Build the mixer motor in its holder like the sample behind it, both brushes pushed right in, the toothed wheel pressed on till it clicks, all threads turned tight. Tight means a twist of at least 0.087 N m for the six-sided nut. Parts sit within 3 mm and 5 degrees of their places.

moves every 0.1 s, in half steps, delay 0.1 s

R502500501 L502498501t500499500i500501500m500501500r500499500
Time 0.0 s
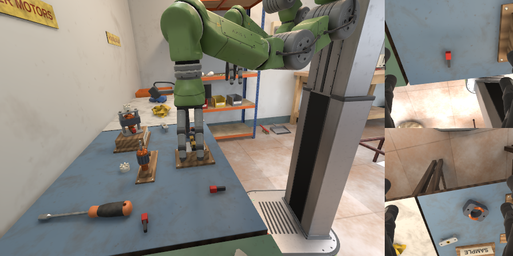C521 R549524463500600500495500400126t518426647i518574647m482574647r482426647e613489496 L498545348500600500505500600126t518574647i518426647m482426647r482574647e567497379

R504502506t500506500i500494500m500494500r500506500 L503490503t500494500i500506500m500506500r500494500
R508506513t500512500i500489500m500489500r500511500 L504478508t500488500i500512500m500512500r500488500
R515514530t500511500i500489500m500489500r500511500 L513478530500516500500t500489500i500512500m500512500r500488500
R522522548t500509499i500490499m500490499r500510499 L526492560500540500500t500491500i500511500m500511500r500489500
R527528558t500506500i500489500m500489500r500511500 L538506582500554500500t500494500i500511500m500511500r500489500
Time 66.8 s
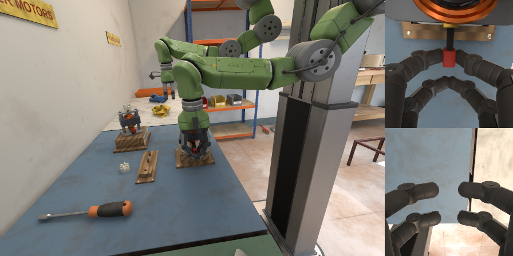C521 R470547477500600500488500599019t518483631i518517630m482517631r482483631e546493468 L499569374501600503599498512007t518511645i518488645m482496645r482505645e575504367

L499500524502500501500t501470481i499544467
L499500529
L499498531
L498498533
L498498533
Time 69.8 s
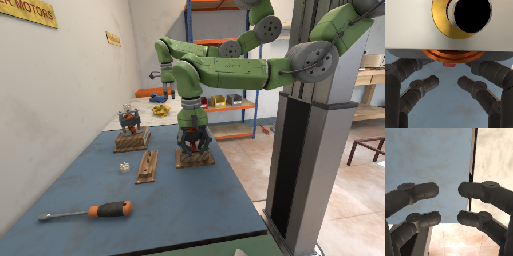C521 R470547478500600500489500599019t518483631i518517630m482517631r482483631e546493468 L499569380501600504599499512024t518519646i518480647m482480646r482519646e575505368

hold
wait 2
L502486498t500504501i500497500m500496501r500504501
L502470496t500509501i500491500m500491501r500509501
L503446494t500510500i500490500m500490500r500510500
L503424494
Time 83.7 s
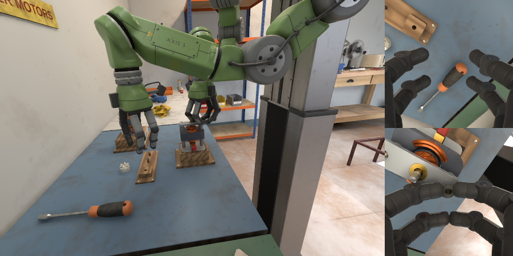C521 R508552393500600500581500559007t518488630i518511630m482507630r482493630e541510459 L464547352500600500562500422045t518530646i518469647m482470646r482530647e539502354

R511500511500408500500t500495500i500504500m500504500r500496500e507494515 Le498506500
R511500515500386500500i500504500
R508500519500382500500t500496500i500504500
R504500518500382500500
R500500518500384500500t500499500i500500501m500501500r500499500
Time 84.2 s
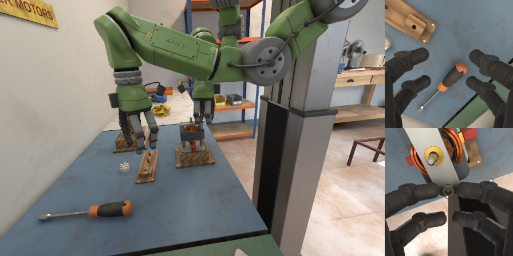C521 R510552396500600500504500600017t518483630i518516630m482511630r482489630e543506464 L464547352500600500562501422045t518530646i518469647m482470646r482530647e539503354

R496500518500384500500t500501500i500498500m500502500r500498500
R493500515500384500500t500504501i500498501m500499501r500501501
R489500511500394500500t500506501i500496501m500498501r500502501
R489500509500410500500t500505501i500496501
R495500506500446500500t500500501i500500501m500499500r500501500
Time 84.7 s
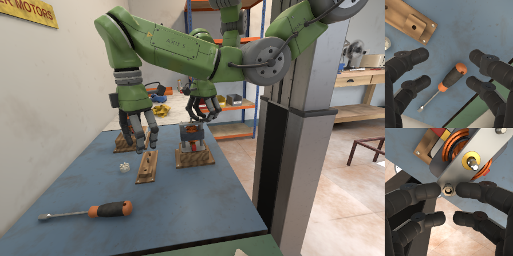C521 R508552400500600500416500555010t518487630i518513630m482511631r482489631e545500466 L464547352500600500562500422045t518530646i518469647m482470646r482530647e539503354

R498502502t500502498i500496497m500495497r500505497
Rt500505496i500491494m500490494r500510494
Rt500508495i500488493m500487492r500513492
Rm500491494r500509494
R502498500500508500500t500509496i500489494m500489494r500511494
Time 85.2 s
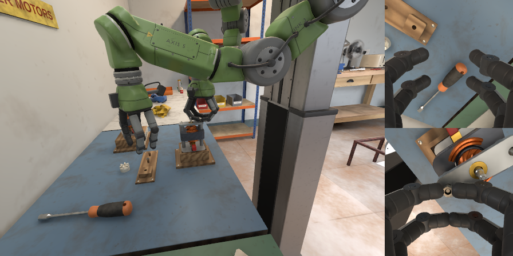C521 R507552401500600500409500541005t518489629i518510628m482506628r482494628e545500466 L464547352500600500562500422045t518530646i518469647m482470646r482530647e539503354

R508498497500548500500
R513500491500592500500i500489495
R513500487500614500500t500507497i500490496m500491495r500509495
R511500485500618500500t500505498i500492497m500493497r500507497
R508500483500618500500t500503499i500494498m500495498r500505498
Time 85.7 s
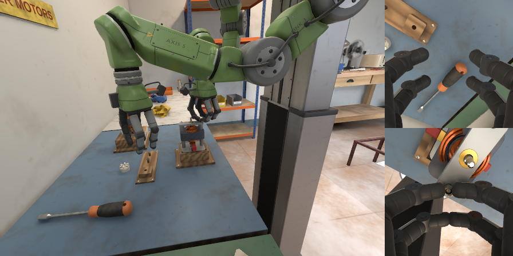C521 R509552399500600500455500589005t518490630i518510630m482506629r482494629e544504465 L464547352500600500562500422045t518530646i518469647m482470646r482530647e539503354

R504500482500618500500t500502499i500496498m500497499r500503499
R500500482500618500500i500497499m500498499r500502499
R496500484500616500500t500499500i500501500m500502501r500498501
R493500487500600500500
R493502491500578500500
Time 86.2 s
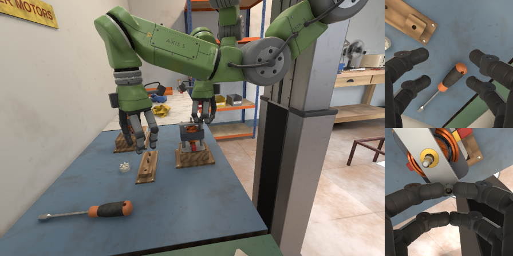C521 R509552394500600500557500582008t518488630i518512630m482507630r482493630e541510460 L464547352500600500562500422045t518530646i518469647m482470646r482530647e539503354

R496502496500550500500t500501500i500499500m500499500r500501500
R498500498500528500500i500499500
Rt500499500i500501500m500500499r500500499
R500502502500502500500t500498500m500502499r500498499
Rt500497500i500503500m500503499r500497499
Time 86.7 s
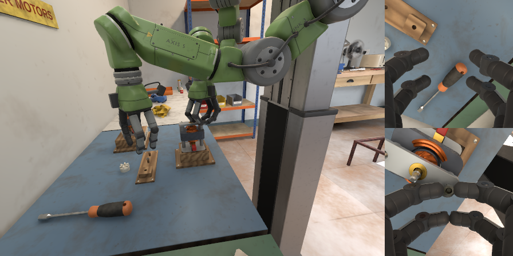C521 R508552393500600500581500558009t518488630i518513630m482508630r482492630e541511459 L464547352500600500562500422045t518530646i518469647m482470646r482530647e539503354

R502500500t500496500i500504500m500504500r500496500
Rt500496500
R504500502500478500500t500496501i500503501
R509498509500432500500i500501501
R513496515500396498500
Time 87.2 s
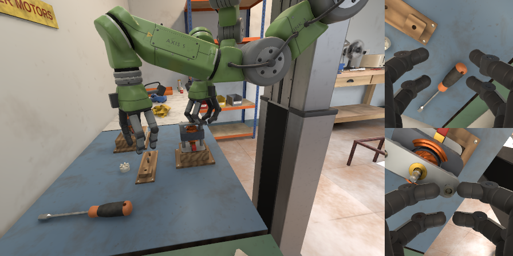C521 R508552393500600500573500568017t518483630i518516630m482512629r482488630e541510460 L464547352500600500562500422045t518530646i518469647m482470646r482530647e539503354

R510498517498384500500
R508500519498384500500t500502500i500499500m500502500r500497500
R502500520500382500500i500498500m500503501r500497501
R498500518500382500500t500502500
R495498516500382500500i500499500
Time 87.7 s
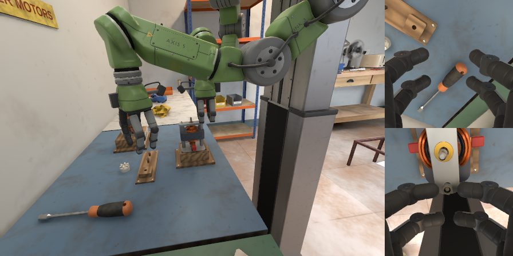C521 R510552398500600500474500597016t518484630i518516630m482514630r482486630e544504465 L464547352500600500562500422045t518530646i518469647m482470646r482530647e539503354

R491500513500388500500t500505500i500496500m500496500r500504500
R489500511500398500500t500505500i500495500m500496500
R491500507500424500500t500502500i500498500m500499500r500501500
R498500504500462500500t500502499i500496498m500496498r500504498
Rt500505496i500491494m500492495r500508495
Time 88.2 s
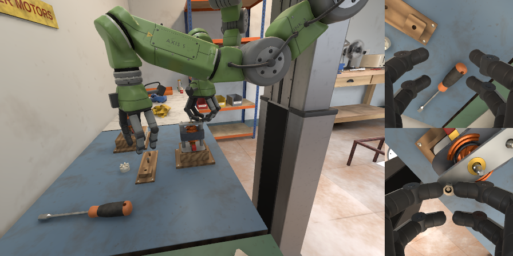C521 R507552401501600501409500542009t518488631i518512631m482511630r482489630e545500466 L464547352500600500562500422045t518530646i518469647m482470646r482530647e539503354

Rt500508495i500487492m500488492r500512492
Rm500491494r500509494
Rt500508496i500487494m500491496r500509496 L502498500
R504498498500522502500
R511498495500568502500t500509496
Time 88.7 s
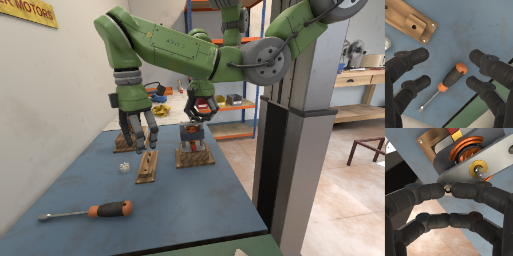C521 R507552401501600501410500543005t518489629i518510629m482506627r482494627e545500466 L464547352500600500562500422045t518530646i518469647m482470646r482530647e539502354

R513498489500604500500t500508496i500488494m500492496r500508496
R513498485500616500500t500506497i500492496m500495497r500505497
R509500485500618500500t500502499i500498499m500501501r500499501
R506500482500618500500t500499500i500501500m500504502r500496502
R502500482500618500500
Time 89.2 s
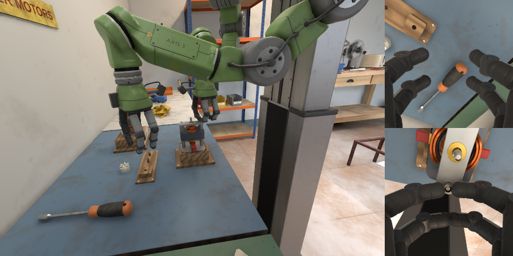C521 R510552397500600500484500599006t518489631i518511630m482507629r482493629e543506464 L464547352500600500562500422045t518530646i518469647m482470646r482530647e539502354

R498500484500618500500t500501499i500498499m500501500r500499500
R493500485500610500500t500504498i500494497m500497498r500503498
R493500489500590500500t500507496i500491495m500493496r500507496
R495500493500566500500t500504498i500495497m500496498r500504498
R496498498500540500500t500499500i500501500m500502501r500498501
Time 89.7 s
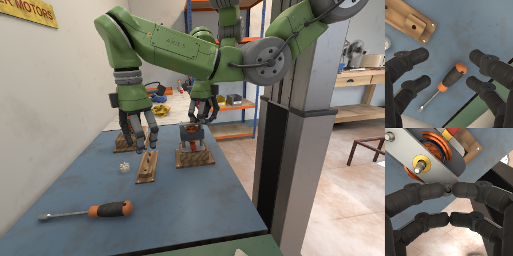C521 R508552393500600500572500570006t518489630i518511630m482506628r482494628e541511459 L464547352500600500562500422045t518530646i518469647m482470646r482530647e539502354

R498498500500522500500t500498501i500502501m500504502r500496502
Rt500497500i500503500m500504501r500496501
R504500504500480500500t500497500i500503500m500504501r500496501
R509500509500432500500t500497500i500503500m500504500r500496500
R513500513500396500500m500504501r500496501
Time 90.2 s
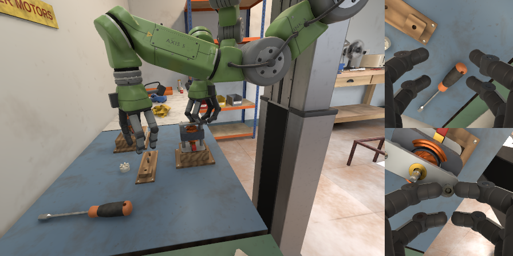C521 R508552393500600500573500568013t518485631i518514630m482511630r482489630e541510460 L464547352500600500562500422045t518530646i518469647m482470646r482530647e539502354

R511500515500382500500t500499500i500501500
R508500519500382500500
R502498520498382500500m500501500r500499500
R498500518498382500500
R495500516500384500500t500501500m500501500r500499500
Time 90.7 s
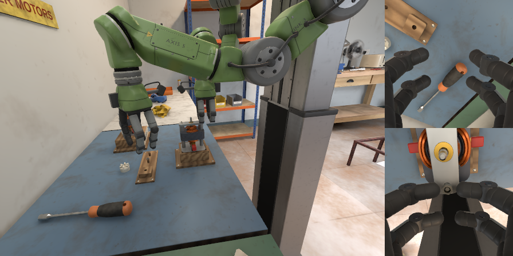C521 R510551398500600500473500596016t518484630i518515631m482514630r482486630e544504465 L464547352500600500562500422045t518530646i518469647m482470646r482530647e539502354

R491500513500388500500t500506500i500495500m500496500r500504500
R489498511500398500500
R491500507500424502500i500495500
R496500504500462502500t500501498i500497498m500497498r500503498
R500500502500490500500t500504496i500492494m500493495r500507495
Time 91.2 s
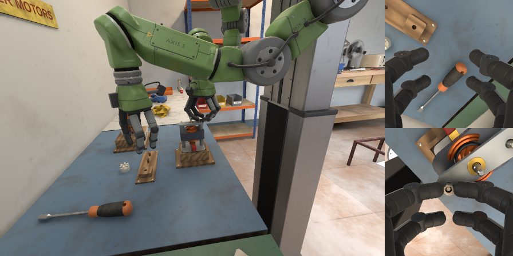C521 R507551401500600500409500542008t518488631i518512631m482511630r482489630e545500466 L464547352500600500562500422045t518530646i518469647m482470646r482530647e539502354

Rt500507494i500488491m500489492r500511492
Ri500489493m500491495r500509495
Rt500509496i500488494m500492496r500508496
R504498498500522500500
R511498493500568500500i500488494m500491496r500509496
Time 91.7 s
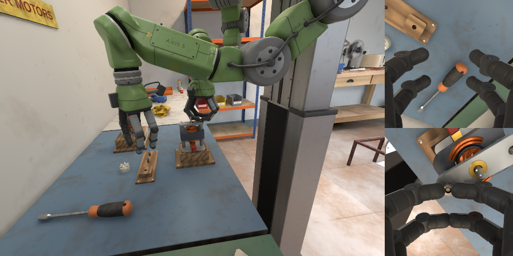C521 R507552401500600501409500542005t518490629i518510629m482506627r482494627e545500466 L464547352500600500562500422045t518530646i518469647m482470646r482530647e539502354

R513498489500604502500t500507497i500489495m500493497r500507497
R513498487500616500500t500506497i500490496m500494498r500506498
R509498485500618500500t500505497i500492496m500496498r500504498
R506500482500618500500t500502499i500497499m500501501r500499501
R502500482500618500500t500501500i500499500m500503502r500497502
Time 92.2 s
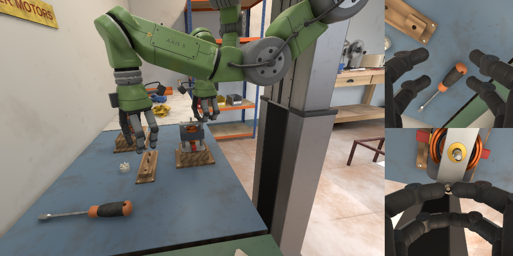C521 R510551397500600500484500599005t518489630i518511630m482506628r482494628e543506464 L464547352500600500562500422045t518530646i518469647m482470646r482530647e539502354

R498500484500618500500i500499500r500497502
R495500485500610500500r500498500
R493500489500590500500t500502498i500497498m500500499r500500499
R495500493500566500500t500501499i500498499r500501500
R496500498500542500500t500501500i500499500m500499500
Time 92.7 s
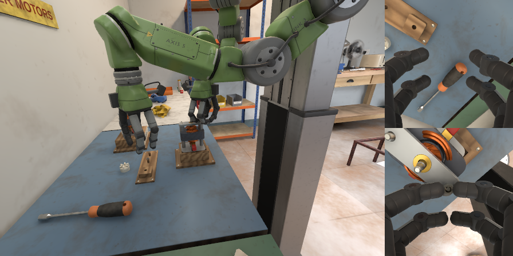C521 R508551393500600500572500570007t518489631i518512631m482508629r482491629e541511460 L464547352500600500562500422045t518530646i518469647m482470646r482530647e539502354

R498500500500522500500t500499501i500501501m500501501r500499501
Rt500498500i500502500m500502501r500498500
Rt500497500i500503500m500503500r500497500
Rt500497500i500503500m500504500r500496500
Rt500496500i500503500
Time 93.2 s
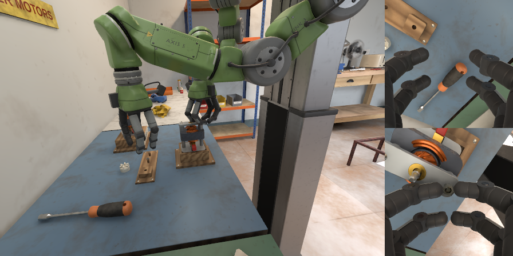C521 R508552393500600500581500558011t518486631i518514631m482510630r482490630e541511459 L464547352500600500562500422045t518530646i518469647m482470646r482530647e539502354

R502500500500496500500i500503500
R506500505500460500500t500497500
R511498511500414500500m500501500r500499500
R512498517500390500500t500500501
R510500519498384500500t500501500i500499500m500502500r500499500
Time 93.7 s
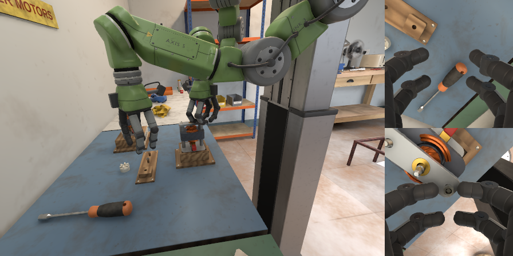C521 R509551394500600500550500587018t518482631i518517631m482513630r482487630e542508462 L464547352500600500562500422045t518530646i518469647m482470646r482530647e539502354

R504500518498382500500t500502500r500498500
R500500518500382500500
R496500518500382500500t500501500
R495498516500384500500t500502500i500498500m500499501r500501501
R491498513500392500500t500505500i500495500m500496501r500504501
